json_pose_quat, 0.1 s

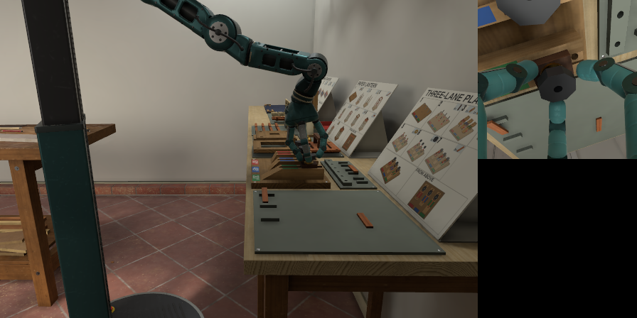R 512 -293 79, 10 -25 -96, 36 -89 27, 43, tips 0 -30 152, 26 15 152, -26 15 153. Base. Camera -27 -1055 321, 38 89 -26, 92 -39 -1
{"arm": {"position": [0.512, -0.293, 0.079], "rotation": [0.131, 0.973, 0.189, 0.027], "gripper": 0.043, "thumb": [0.000, -0.030, 0.152], "index": [0.026, 0.015, 0.152], "middle": [-0.026, 0.015, 0.153]}, "base": [0.000, 0.000, 0.000]}

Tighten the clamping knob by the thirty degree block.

{"arm": {"rotation": [0.121, 0.902, 0.412, 0.055], "thumb": [0.000, -0.030, 0.153]}}
